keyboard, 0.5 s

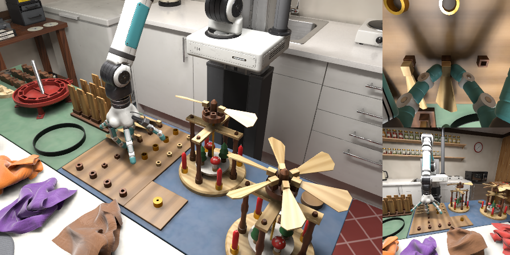R -226 631 828, 0 100 0, -100 0 -1, 152, tips 0 -118 127, 112 -36 129, 8 9 148, -72 99 125, -11 -5 148. Base. Camera 1509, -1 57 82, 100 2 0

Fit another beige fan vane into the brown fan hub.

> d25 r62 s12 q7 x15
